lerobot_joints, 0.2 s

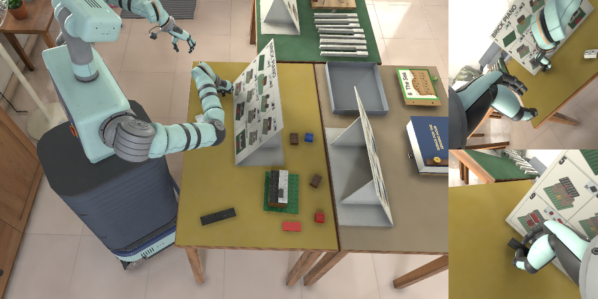R joints 63 15 -65 80 53 -103 135, 536 34 801, 3 20 -98, 90 -44 -6, 5, tips 15 26 91, 16 50 92, 6 37 58. L joints 55 79 -47 128 85 -66 50, 447 202 959, 0 0 -100, -82 57 0, 39, tips 12 -13 104, 18 -65 105, 3 -65 105. Torso joints 238. Base. Camera -3 -830 2014, 27 44 -86, 85 -53 0
{"right_j1.pos": 63.4, "right_j2.pos": 14.6, "right_j3.pos": -64.5, "right_j4.pos": 79.9, "right_j5.pos": 52.9, "right_j6.pos": -102.9, "right_j7.pos": 135.4, "right_grip.pos": 6, "right_thumb_x.pos": 15.1, "right_thumb_y.pos": 25.9, "right_thumb_z.pos": 90.6, "right_index_x.pos": 15.6, "right_index_y.pos": 50.1, "right_index_z.pos": 91.7, "right_middle_x.pos": 5.5, "right_middle_y.pos": 36.6, "right_middle_z.pos": 57.7, "left_j1.pos": 55.0, "left_j2.pos": 78.9, "left_j3.pos": -47.5, "left_j4.pos": 128.4, "left_j5.pos": 85.5, "left_j6.pos": -66.4, "left_j7.pos": 50.0, "left_grip.pos": 48, "left_thumb_x.pos": 12.4, "left_thumb_y.pos": -13.5, "left_thumb_z.pos": 104.1, "left_index_x.pos": 17.8, "left_index_y.pos": -64.6, "left_index_z.pos": 105.0, "left_middle_x.pos": 3.2, "left_middle_y.pos": -64.9, "left_middle_z.pos": 105.1, "t1.pos": 237.8, "forward.pos": 0.0, "left.pos": 0.0, "turn_left.pos": 0.0}

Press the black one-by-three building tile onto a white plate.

{"right_j1.pos": 62.9, "right_j2.pos": 19.1, "right_j3.pos": -61.5, "right_j4.pos": 87.4, "right_j5.pos": 57.2, "right_j6.pos": -109.2, "right_j7.pos": 137.4, "right_grip.pos": 2, "right_thumb_x.pos": 15.3, "right_thumb_y.pos": 28.0, "right_thumb_z.pos": 89.9, "right_index_x.pos": 15.5, "right_index_y.pos": 48.5, "right_index_z.pos": 91.0, "right_middle_x.pos": 5.5, "right_middle_y.pos": 36.6, "right_middle_z.pos": 57.6, "left_j1.pos": 55.0, "left_j2.pos": 78.8, "left_j3.pos": -47.5, "left_j4.pos": 128.5, "left_j5.pos": 85.4, "left_j6.pos": -66.5, "left_j7.pos": 50.1, "left_grip.pos": 49, "left_thumb_x.pos": 12.6, "left_thumb_y.pos": -13.2, "left_thumb_z.pos": 104.1, "left_index_x.pos": 17.8, "left_index_y.pos": -65.1, "left_index_z.pos": 105.0, "left_middle_x.pos": 3.2, "left_middle_y.pos": -65.7, "left_middle_z.pos": 105.4, "t1.pos": 237.9, "forward.pos": 0.2, "left.pos": 0.1, "turn_left.pos": 0.0}
